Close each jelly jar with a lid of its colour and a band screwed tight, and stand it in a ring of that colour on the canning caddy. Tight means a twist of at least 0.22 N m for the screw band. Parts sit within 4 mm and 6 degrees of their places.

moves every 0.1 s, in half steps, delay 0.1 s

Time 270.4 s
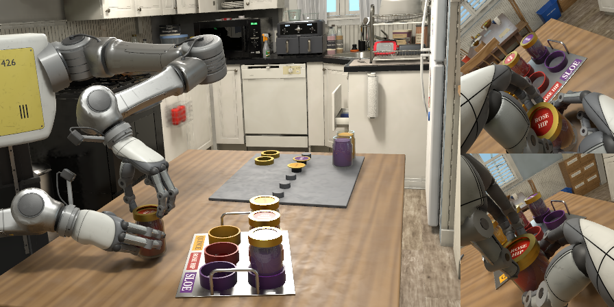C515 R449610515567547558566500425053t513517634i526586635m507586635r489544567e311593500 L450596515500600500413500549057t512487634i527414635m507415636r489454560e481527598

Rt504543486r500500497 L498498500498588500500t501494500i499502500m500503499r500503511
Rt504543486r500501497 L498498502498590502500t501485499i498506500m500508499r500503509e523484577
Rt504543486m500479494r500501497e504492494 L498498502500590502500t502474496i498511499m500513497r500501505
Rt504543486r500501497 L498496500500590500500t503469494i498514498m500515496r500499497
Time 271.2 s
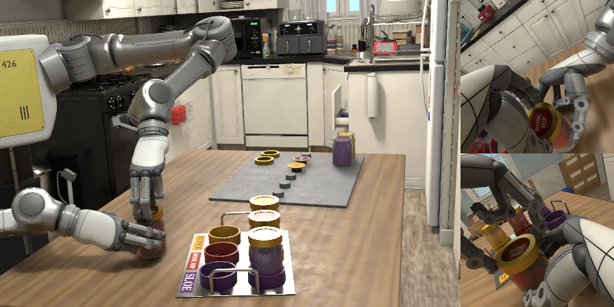C515 R449610515567547558566500424052t513517634i526586635m507586635r489546561e311592500 L450596515501600500508500600057t512487634i526415636m507414636r489457567e486518618

Rt504543486 L498498502500486502500t500501500i500498500m500498500e500504496
Rt504543486 L498500502500462500500t500502500i500498500m500497500
Rt504543486 L496500502500440500500t499505500i500494500m500493500r500500501
Rt504543486 L496500500500422500500i500493500r500500502e494534462
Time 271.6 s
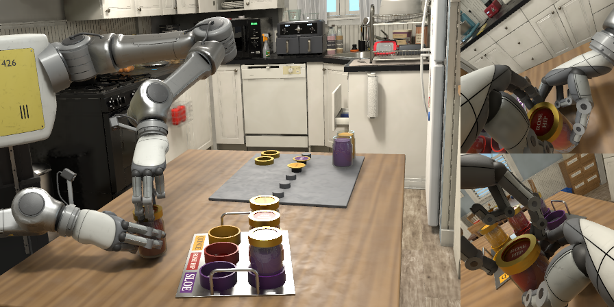C515 R449610515567547558566500425052t513517634i526586635m507585635r489546560e311592500 L450596515500600500484500599063t512490634i526412636m507411636r489457568e486521617

Rt504543486 L496500500500412500500t500502500r500500503
Rt504543486 L494500500500410498500
Rt504543486 L496500502500410498500r500500502e477524421
Rt504543486 L496500502500410498500t500499500m500501500
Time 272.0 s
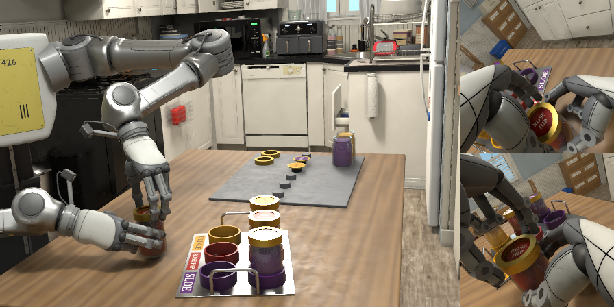C515 R449610515567547558566500425052t513517634i526586635m507585635r489546560e311592500 L450597515499600499426500568070t512492634i526406636m507407636r489457571e483527604

Rt504543486 L496500502502420498500t501496500i499504500m500504500
Rt504543486 L496500500502436498500t501495500i499507500m500505500e473514437
Rt504543486 L496498502502460498500i500510500m500505500
Rt504542486 L496496502502484498500t501496500i500505500m500505500
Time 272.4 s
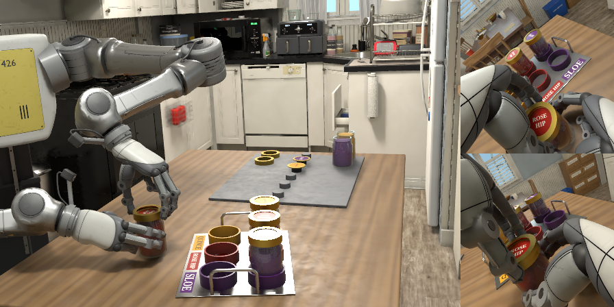C515 R449610515567547558566500425052t513517634i527586635m507585635r489546560e311592500 L450597515500600499404500527060t512488634i525413636m507411636r489457571e478530593

Rt504542486 Lt501496500i500504500m500505500
Rt504543486 Lt500499500i500501500m500501500
Rt504543486 Lt501482498i499510499m500508498r500500498
Rt504543486 L498498500500516500500t503466493i498517497m500515495r500500497
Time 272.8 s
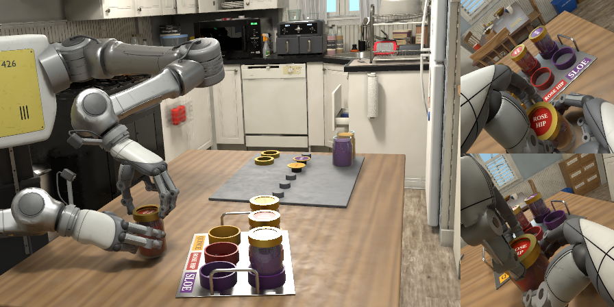C515 R449610515567547558566500425052t513517634i527585635m507585635r489546560e311592500 L450597515500600500403500525056t513486634i526415636m507414636r489457571e478530592

Rt504543486 L498498500500538500500t504459489i498522496m500520494r500500497
Rt504543487 L498498502500560500500t503463491i498519496m500517495r500500497
Rt504543487 L498498502500578500500t503466492r500500497e525480563
Rt504543487 L498498502500588500500t502472494i499516497m499514497r500500497
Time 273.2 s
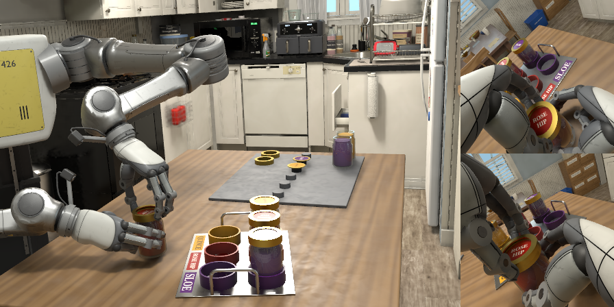C515 R449610515567547558566500425052t513517634i527585635m507585635r489546560e311592500 L450597515500600501422500562053t513484634i526416635m507416635r489457567e482527601

Rt504542487 L498498500498590500500t501479496i499512498m500510498r500499497
Rt504542487 L496498500498590500500t500484498i499509499m500507499r500499497e517482565
Rt504542487 L496498500498590502500t500489499i499507499m500505499
Rt504542487i497477495 L496498500498582502500t500495500i500503500m500502500r500501500
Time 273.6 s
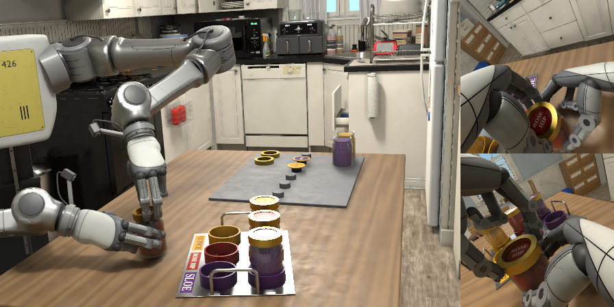C515 R449610515567547558566500425052t513517634i527585635m507585635r489546560e311592500 L450597515501600501477499597054t513486634i526416635m507416635r489456563e486522615

Rt504542487m499480494 L496498500498566502500t500499500i501500500m499500500r500501502e499466512
Rt504542487 L496498500498540502500t500499500i500499500m500499500
Rt504542487 Lt500499500i500499500
Rt505542487 L498498502498486500500t500499500i500499500m500499500
